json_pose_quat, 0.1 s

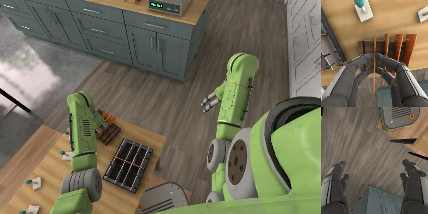R 384 -414 973, 0 0 -100, 19 98 0, 126, tips 18 -74 147, 18 74 147, -18 74 147, -18 -74 147. L 526 163 836, 1 0 -100, 82 57 1, 0, tips 19 6 146, 18 -6 146, -18 -6 146, -18 7 146. Base. Camera 99 -23 1593, 51 -17 -85, -32 -95 0
{"right": {"position": [0.384, -0.414, 0.973], "rotation": [0.000, -0.096, -0.995, -0.002], "gripper": 0.126, "thumb": [0.018, -0.074, 0.147], "index": [0.018, 0.074, 0.147], "middle": [-0.018, 0.074, 0.147], "ring": [-0.018, -0.074, 0.147]}, "left": {"position": [0.526, 0.163, 0.836], "rotation": [0.002, 0.465, 0.885, 0.004], "gripper": 0.000, "thumb": [0.019, 0.006, 0.146], "index": [0.018, -0.006, 0.146], "middle": [-0.018, -0.006, 0.146], "ring": [-0.018, 0.007, 0.146]}, "base": [0.000, 0.000, 0.000]}

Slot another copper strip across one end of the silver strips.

{"left": {"position": [0.514, 0.162, 0.864], "rotation": [0.002, 0.486, 0.874, 0.003], "thumb": [0.019, -0.019, 0.130], "index": [0.018, 0.030, 0.121], "middle": [-0.018, 0.028, 0.122], "ring": [-0.018, -0.027, 0.122]}, "base": [0.000, 0.000, -0.001]}
